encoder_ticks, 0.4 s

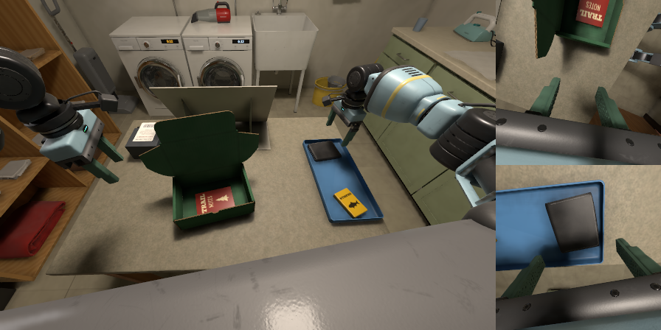R joints 96 42 -80 50 82 -85 -84, 610 -439 109, 0 1 -100, 100 2 0, 108. L joints 100 53 -69 110 94 -98 -28, 455 242 247, -1 -14 -99, -100 -8 2, 54. Torso joints 465. Base. Head -10 52. Camera 150 -13 576, 61 -11 -78, -18 -98 0
3141,2525,1140,2619,2981,1080,1098,108,3181,2647,1261,3296,3117,932,1727,54,465,0,0,2048,1932,2635

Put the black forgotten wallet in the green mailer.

3107,2507,1108,2618,2993,1139,1121,96,3183,2647,1262,3297,3118,930,1728,54,464,0,0,2048,1933,2634
